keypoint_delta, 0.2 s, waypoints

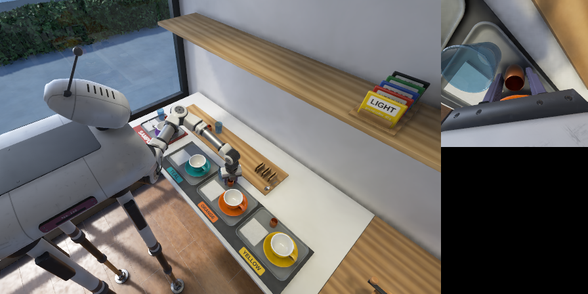R 66 1085 759, 0 100 0, 98 0 19, 48. Base. Camera 1123, 1 72 69, 100 -1 0

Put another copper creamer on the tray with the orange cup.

R500500500496501499504500501 B500500500
